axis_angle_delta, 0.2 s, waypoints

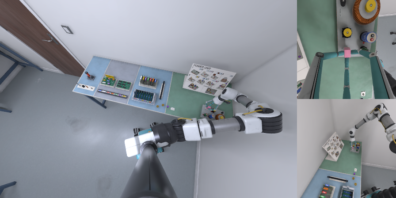R 149 -707 928, -8 3 -100, -40 91 6, 15, tips 0 -12 198, 16 10 199, -9 6 198. Base. Camera 33 -29 1927, 35 -9 -93, -27 -96 -1

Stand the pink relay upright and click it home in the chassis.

position: 0.0 0.2 0.1; rotation: 0.13 0.01 -0.99 1.0; gripper: 2.7; thumb: 0.0 2.6 -1.0; index: -3.4 -2.4 -1.8; middle: 2.9 -1.8 -1.6
base: 0.0 0.0 0.0
